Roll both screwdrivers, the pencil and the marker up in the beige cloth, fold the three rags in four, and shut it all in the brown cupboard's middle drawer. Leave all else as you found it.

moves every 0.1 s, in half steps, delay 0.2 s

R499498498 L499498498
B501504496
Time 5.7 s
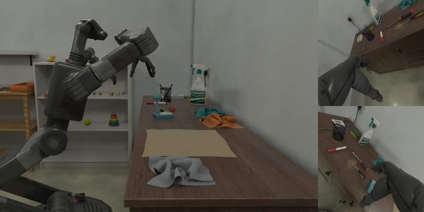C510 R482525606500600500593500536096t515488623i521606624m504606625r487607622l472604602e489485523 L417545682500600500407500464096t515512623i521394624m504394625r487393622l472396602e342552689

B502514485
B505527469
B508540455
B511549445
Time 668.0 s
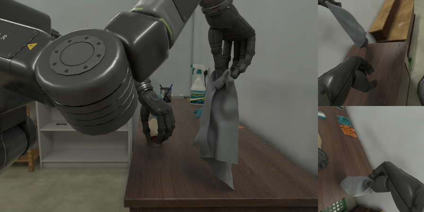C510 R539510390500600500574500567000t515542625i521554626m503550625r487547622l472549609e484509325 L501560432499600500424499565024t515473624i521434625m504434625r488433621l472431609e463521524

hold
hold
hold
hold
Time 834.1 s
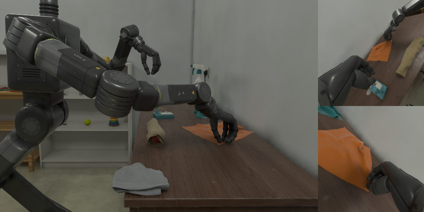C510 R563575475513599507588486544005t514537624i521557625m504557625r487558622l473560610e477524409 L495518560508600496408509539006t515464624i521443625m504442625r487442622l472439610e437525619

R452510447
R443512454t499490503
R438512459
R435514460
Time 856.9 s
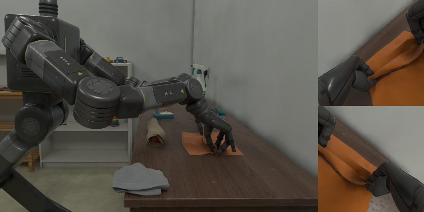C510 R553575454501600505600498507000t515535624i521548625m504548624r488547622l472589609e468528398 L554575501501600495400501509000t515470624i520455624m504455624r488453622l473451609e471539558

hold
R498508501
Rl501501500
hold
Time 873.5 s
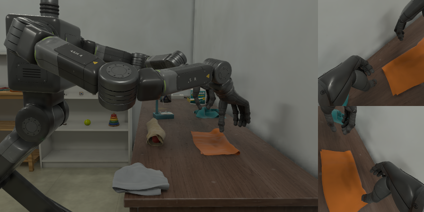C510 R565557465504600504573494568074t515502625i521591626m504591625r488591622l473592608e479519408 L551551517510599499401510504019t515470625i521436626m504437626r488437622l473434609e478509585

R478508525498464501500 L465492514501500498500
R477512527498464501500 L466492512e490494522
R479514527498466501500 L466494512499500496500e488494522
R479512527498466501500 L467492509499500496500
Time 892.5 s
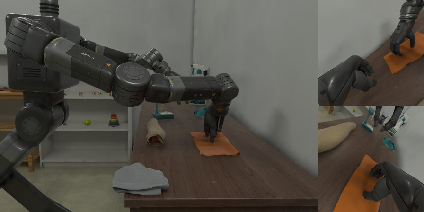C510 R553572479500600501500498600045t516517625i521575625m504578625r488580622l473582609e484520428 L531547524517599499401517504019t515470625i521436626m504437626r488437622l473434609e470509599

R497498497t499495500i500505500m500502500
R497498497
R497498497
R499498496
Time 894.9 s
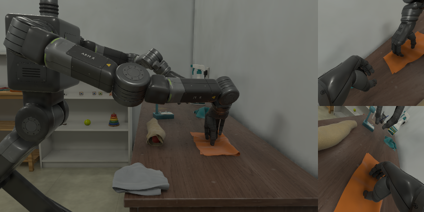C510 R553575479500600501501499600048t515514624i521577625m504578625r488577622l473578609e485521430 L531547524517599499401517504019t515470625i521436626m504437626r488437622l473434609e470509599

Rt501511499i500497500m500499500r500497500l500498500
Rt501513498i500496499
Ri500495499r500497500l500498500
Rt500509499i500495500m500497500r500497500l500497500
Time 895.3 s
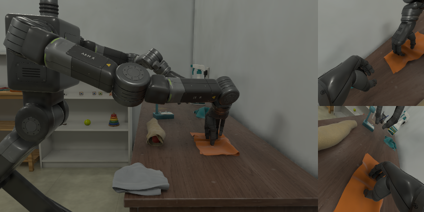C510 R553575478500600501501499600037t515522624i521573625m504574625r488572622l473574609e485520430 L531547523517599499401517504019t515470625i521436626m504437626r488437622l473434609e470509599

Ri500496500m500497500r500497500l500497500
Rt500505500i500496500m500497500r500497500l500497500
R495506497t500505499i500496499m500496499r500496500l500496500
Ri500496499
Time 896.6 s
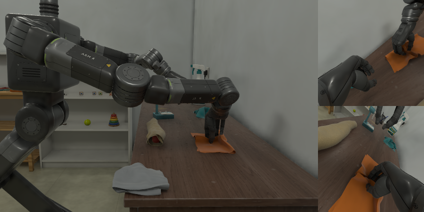C510 R553575479500600502500498600016t515534623i521564625m504566625r488563622l472564609e484521430 L531547524517599499401517504019t515470625i521436626m504437626r488437622l473434609e470509599

R497508497t500496501m500499500r500498500l500498500
Rt500501500i500498500m500498500r500498500
Rt500505499i500495499m500497500r500498500
Rm500497500
Rt500505499m500497500r500498500l500499500
R497506497t500504499i500497500l500498500
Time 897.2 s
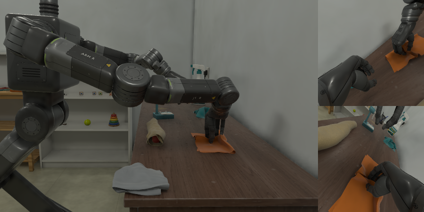C510 R553575479500600502500498600010t515537623i521561624m504563624r488560622l472562609e484521430 L531547524517599499401517504019t515470625i521436626m504437626r488437622l473434609e470509599

Rm500498500r500498500
Rt500504499i500496499m500498500l501498500
Rm500498500r500498500
Rt501504499m500498500
Rl500499500
R495508497
Ri500497500m500499500
Rm500499500l500499500
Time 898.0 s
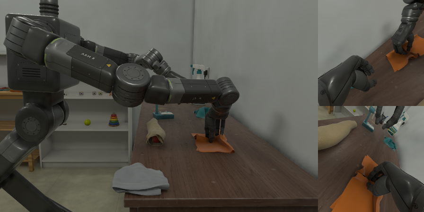C510 R553575479500600502500498600005t516539622i521558624m504560624r488557622l473559609e484521430 L531547524517599499401517504019t515470625i521436626m504437626r488437622l473434609e470509599

Rt500504499r500499500
Rm500498500
Ri500497499l500499500
Rt500504499r500499500
hold
R497506497
Rt500505499r500499500
hold
Rm500498500l500499500
Rt500507498i500495499m500497500
Rt501513495i499492498m500495499r500499500
Rt501514494i499491497l500499500
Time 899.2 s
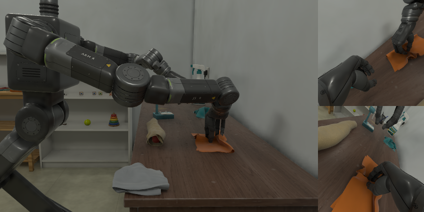C510 R553575479500600502500498600003t516540623i521557625m504558625r488555622l472556609e484521430 L531547524517599499401517504019t515470625i521436626m504437626r488437622l473434609e470509599

Rm500495498r500498500
Rt501514494i500491497l500499500
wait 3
R497500497
hold
R497496497
R495490497
R495480497t501514495
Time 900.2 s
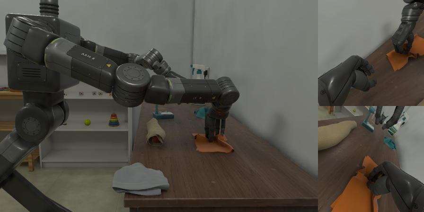C510 R553575479500600502500498600001t516541622i521557625m504558625r488554622l472555609e484521429 L531547524517599499401517504019t515470625i521436626m504437626r488437622l473434609e470509599

R496474499
R498472499r500499499
R498474499t501514494i499490496m500495498l500499500
R498472499t501515494r500499500
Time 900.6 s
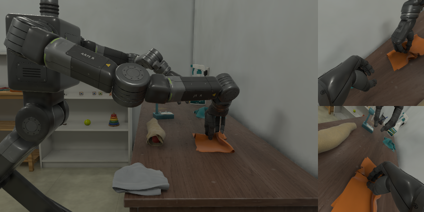C510 R553571478500600502501498600001t516541623i521557625m504558625r488553622l472555609e484520427 L531547523517599499401517504019t515470625i521436626m504437626r488437622l473434609e470509599

R498474501
R498476499498500499500
R498478499
R498482499
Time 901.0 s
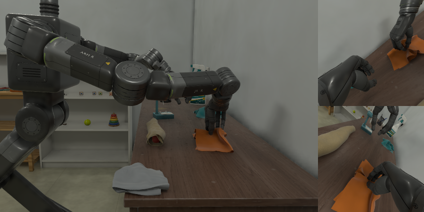C510 R553567478500600501501499600001t516541623i521557625m504558625r488553622l472554609e485519426 L531547524517599499401517504019t515470625i521436626m504437626r488437622l473434609e470509599

R498488501
hold
hold
R498498499
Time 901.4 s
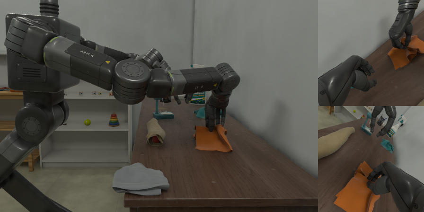C510 R553564478500600501500499600001t516541623i521557625m504558625r488553622l472554609e485518426 L531547524517599499401517504019t515470625i521436626m504437626r488437622l473434609e470509599

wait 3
R498494501
R498490501
R498482501
R498476499
R498470499
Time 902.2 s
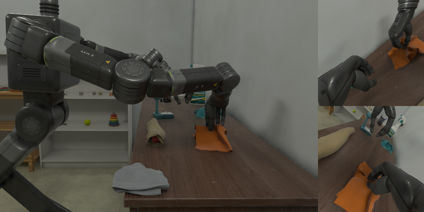C510 R553563479500600501500499600001t516541623i521557625m504558625r488553622l472554609e485518426 L531547524517599499401517504019t515470625i521436626m504437626r488437622l473434609e470509599

R498466499
R498464501502500501500
R498462501
R498462501
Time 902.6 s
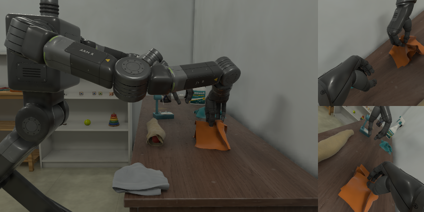C510 R553557478500600501500499600001t516541623i521557625m504558625r488553622l472554609e486515425 L531547523517599499401517504019t515470625i521436626m504437626r488437622l473434609e470509599

R498462501
R498464501
R500464500
R498466499
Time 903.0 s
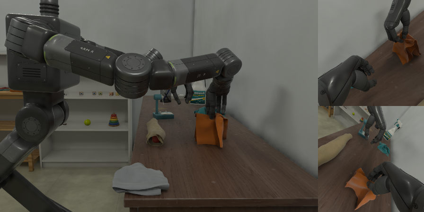C510 R553551479500600502501498600001t516541623i521557625m504558625r488553622l472554609e486513424 L531547524517599499401517504019t515470625i521436626m504437626r488437622l473434609e470509599

R498470499
R498478499
R498484501
hold
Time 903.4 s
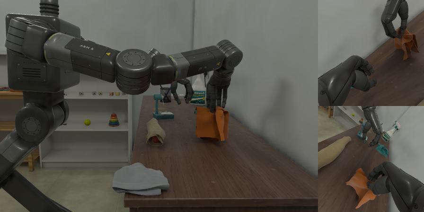C510 R553546478500600502501498600001t516541623i521557625m504558625r488553622l472554609e487510424 L531547524517599499401517504019t515470625i521436626m504437626r488437622l473434609e470509599

hold
hold
hold
hold
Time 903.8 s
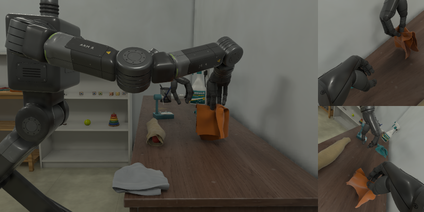C510 R553544479500600502501498600001t516541623i521557625m504558625r488553622l472554609e487510424 L531547524517599499401517504019t515470625i521436626m504437626r488437622l473434609e470509599

hold
hold
hold
hold
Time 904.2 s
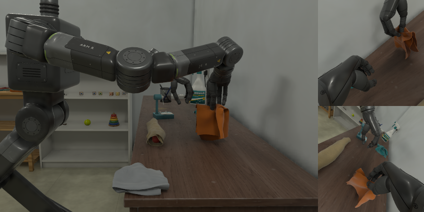C510 R553545479500600502500498600001t516541623i521557625m504558625r488553622l472554609e487510424 L531547524517599499401517504019t515470625i521436626m504437626r488437622l473434609e470509599

hold
hold
hold
hold
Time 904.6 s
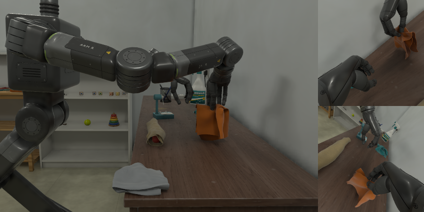C510 R553545479500600502500498600001t516541623i521557625m504558625r488553622l472554609e487510424 L531547524517599499401517504019t515470625i521436626m504437626r488437622l473434609e470509599

hold
hold
hold
hold
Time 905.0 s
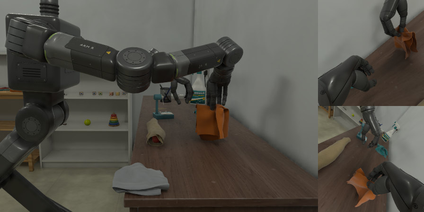C510 R553545479500600502500498600001t516541623i521557625m504558625r488553622l472554609e487510424 L531547524517599499401517504019t515470625i521436626m504437626r488437622l473434609e470509599

hold
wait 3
R497496497502502499500
R498496492504506499500
R500496485507514496500
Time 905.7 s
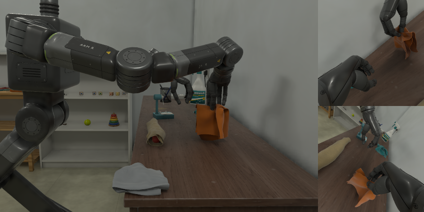C510 R553544479500600502501498600001t516541623i521557625m504558625r488553622l472554609e487510424 L531547524517599499401517504019t515470625i521436626m504437626r488437622l473434609e470509599

R500496479509520495500e483516457
R501494473513524494500
R499494469515528494500
R499492467517530493500m501494498
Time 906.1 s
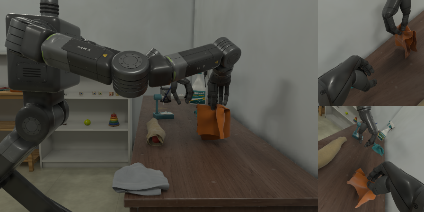C510 R554544475504600509514491599001t515542623i521557625m504558625r488553622l472554609e484513417 L531547523517599499401517504019t515470625i521436626m504437626r488437622l473434609e470509599

R499494469515530494500
R499494469515528494500
R500494471515528494500r500499500
R500494471515528494500
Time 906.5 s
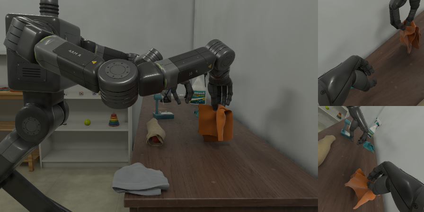C510 R554543469510598517533480592001t515542623i521557625m504558625r488553622l472554609e478519406 L531547523517599499401517504019t515470625i521436626m504437626r488437622l473434609e470509599

R500494471515530494500
R499494469517530493500
R499494469517530493500i499489496
R500494471515530494500
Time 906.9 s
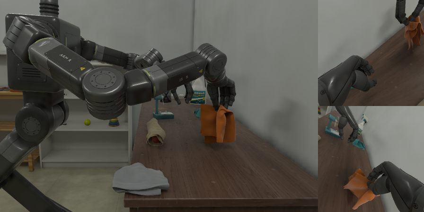C510 R555542464518596524547471583001t515542623i521557625m504558625r487552622l472554609e471524398 L531547523517599499401517504019t515470625i521436626m504437626r488437622l473434609e470509599

R501494473515528494500
R501496473514528492500l500499500
R501498473512530490500
R499498473509530487500
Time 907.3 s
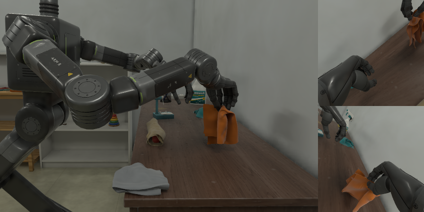C510 R556542459527592529560460569001t515542623i521557625m504558626r487552622l472554609e464528392 L531547523517599499401517504019t515470625i521436626m504437626r488437622l473434609e470509599

R499498475508530485500
R497500476508528485500
R500500477508528485500
R500500477506528486500
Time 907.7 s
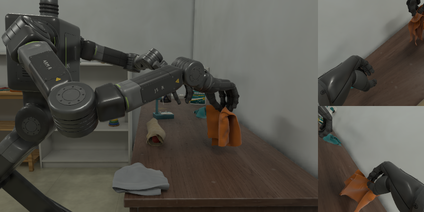C510 R557541453541587528569451553001t514542623i521557625m504558626r487552622l472553609e456531388 L531547523517599499401517504019t515470625i521436626m504437626r488437622l473434609e470509599

R500498477506530484500
R500498477506530484500
R500500479506530484500
R500500477506530484500
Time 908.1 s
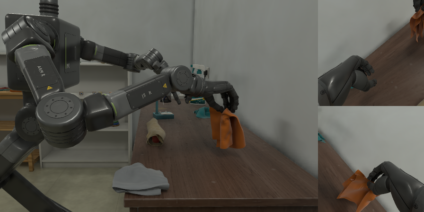C510 R557541449554581523572442537001t514542623i521557625m504558626r487552622l472553609e450538389 L531547523517599499401517504019t515470625i521436626m504437626r488437622l473434609e470509599

R500500477508530483500
R500500477508530485500e473556549
R500500477506530486500
R500500479504528486500
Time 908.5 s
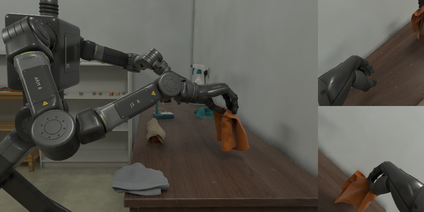C510 R558541443567573514571432518001t514542622i521557625m504558626r487552622l472553609e444550397 L531547523517599499401517504019t515470625i521436626m504437626r488437622l473434609e470509599

R501500481504524486500
R501498487504516491500
R498500492503510495500
R499498496501506498500
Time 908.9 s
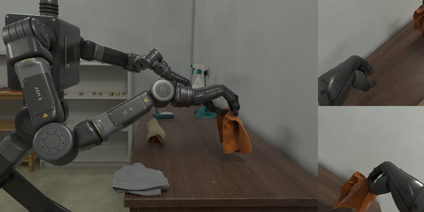C510 R559542440573568507568427506000t514542622i521557625m504558626r487552622l472553609e440558407 L531547523517599499401517504019t515470625i521436626m504437626r488437622l473434609e470509599

hold
hold
hold
hold
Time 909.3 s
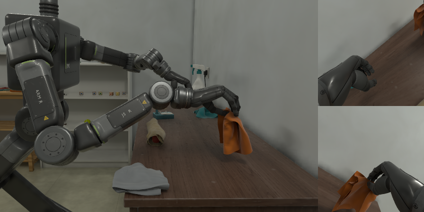C510 R559542439574567505567426504000t514542622i521557625m504558626r487552622l472553609e440559409 L531547523517599499401517504019t515470625i521436626m504437626r488437622l473434609e470509599

hold
R499496502
hold
hold
hold
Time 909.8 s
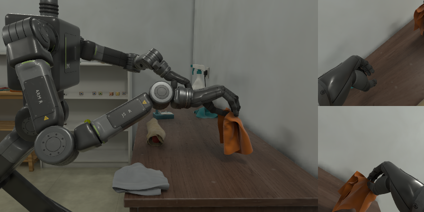C510 R559542439574567505567426504000t514542622i521557625m504558626r487552622l472553609e440559410 L531547523517599499401517504019t515470625i521436626m504437626r488437622l473434609e470509599

hold
hold
B498500500
B488500500
B473500500
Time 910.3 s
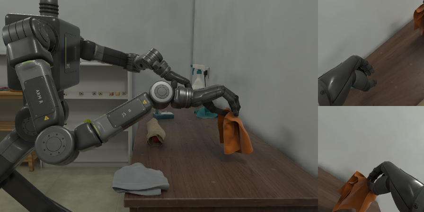C510 R559542439574567505567426504000t514542622i521557625m504558626r487552622l472553609e440559410 L531547523517599499401517504019t515470625i521436626m504437626r488437622l473434609e470509599

R490492501499500498500 B458501499
R485490500 B448501499
B444501499
B448500500
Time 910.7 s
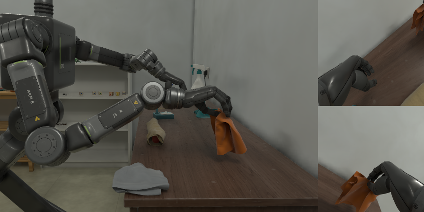C510 R543541439574567505567426504000t514542622i521557625m504558626r487552622l472553609e424559409 L516547523517599499401517504019t515470625i521436626m504437626r488437622l473434609e454509599

L506504500500500500500 B459500500
B475500500
hold
hold
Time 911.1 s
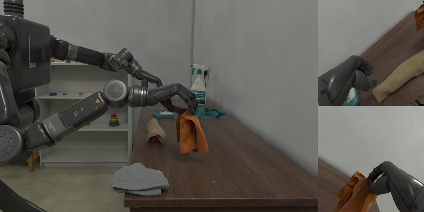C510 R525541438575566505566425504000t514542622i521557625m504558626r487552622l472553609e406559409 L497546522518598499402518504018t515470625i521436626m504437626r488437622l473434609e436509598

hold
hold
hold
hold
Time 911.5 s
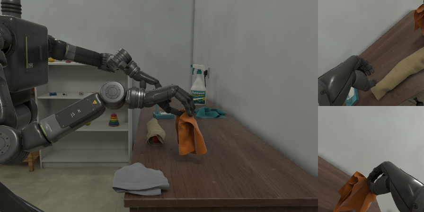C510 R526542438574567505567426504000t514542622i521557625m504558626r487552622l472553609e407559409 L499548522517599499401517504018t515470625i521436626m504437626r488437622l473434609e437509598

hold
hold
hold
hold
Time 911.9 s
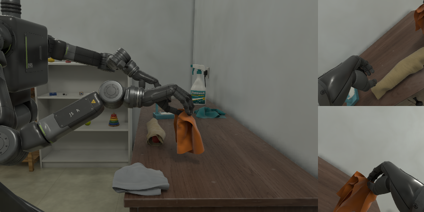C510 R525541438574567505567426504000t514542622i521557625m504558626r487552622l472553609e406559409 L498547522517599499402517504018t515470625i521436626m504437626r488437622l473434609e437509598

hold
hold
hold
hold
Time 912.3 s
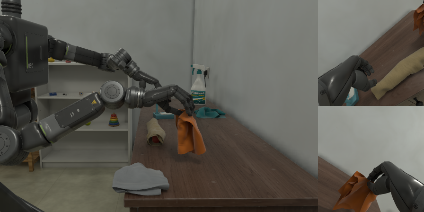C510 R525542438574567505567426504000t514542622i521557625m504558626r487552622l472553609e406559409 L498547522517599499402517504018t515470625i521436626m504437626r488437622l473434609e437509598

hold
hold
hold
hold
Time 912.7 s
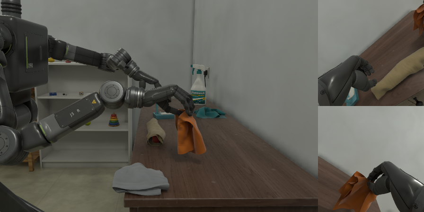C510 R525542438574567505567426504000t514542622i521557625m504558626r487552622l472553609e406559409 L498547522517599499402517504018t515470625i521436626m504437626r488437622l473434609e437509598

hold
hold
hold
hold
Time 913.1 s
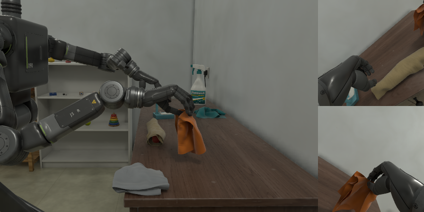C510 R525542438574567505567426504000t514542622i521557625m504558626r487552622l472553609e406559409 L498547522517599499402517504018t515470625i521436626m504437626r488437622l473434609e437509598

hold
hold
hold
hold
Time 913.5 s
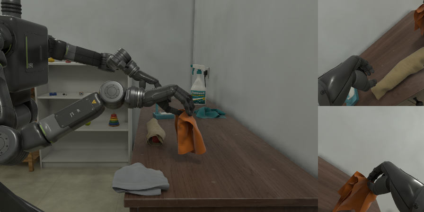C510 R525542438574567505567426504000t514542622i521557625m504558626r487552622l472553609e406559409 L498547522517599499402517504018t515470625i521436626m504437626r488437622l473434609e437509598

hold
hold
hold
R494496500499500502500
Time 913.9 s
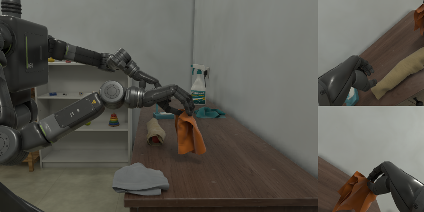C510 R525542438574567505567426504000t514542622i521557625m504558626r487552622l472553609e406559409 L498547522517599499402517504018t515470625i521436626m504437626r488437622l473434609e437509598

R487496499500500506500
R477492500500500515500
R466490499500500521500
R456486500498500528500
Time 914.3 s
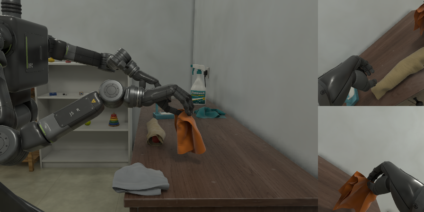C510 R523542438571570505570429504000t514542622i521557625m504558626r487552622l472553609e406558407 L498547522517599499402517504018t515470625i521436626m504437626r488437622l473434609e437509598

R450488500499500532500
R448488500497500534500
R448488500497500534500
R448488500497498534500
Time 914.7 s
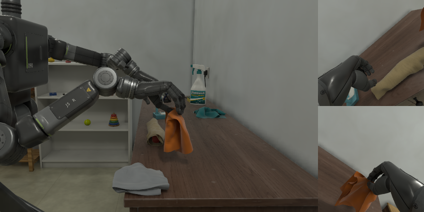C510 R514540438556583504583444505000t514542623i521557625m504558626r488552622l472553609e408554402 L498547522517599499402517504018t515470625i521436626m504437626r488437622l473434609e437509598

R448488500497498534500
R448488498497500534500
R448488498497500532500
R448492500499500532500
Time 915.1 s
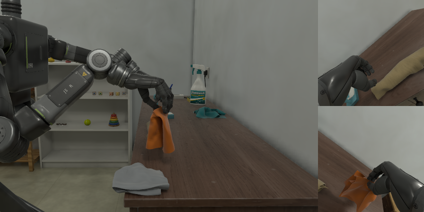C510 R504539438536593502593464506000t514542623i521556625m504558626r488552622l472553609e412550398 L498547522517599499402517504018t515470625i521436626m504437626r488437622l473434609e437509598

R450494500499500532500
R450500500497500534500
R450504500497500532500
R450508500499500532500
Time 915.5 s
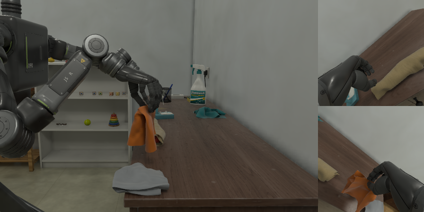C510 R495538437519598501598481506000t514542623i521556625m504558625r488552622l472553609e417546397 L498547522517599499402517504018t515470625i521436626m504437626r488437622l473434609e437509598

R450510500499500532500e510480485
R452508499498500530500e509470473
R454510499498500530500e508466469
R465520500499500527500e502472472
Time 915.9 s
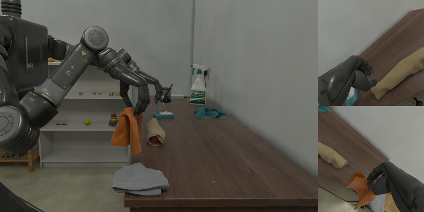C510 R483541437495600500600505507000t514542623i521556625m504558625r488552622l472553609e419542395 L498547522517599499402517504018t515470625i521436626m504437626r488437622l473434609e437509598

R479530500498500523500e499476475
R496542501499500519500e498480478
R508546500498500515500e499482482
R517546501499500513500e502484487
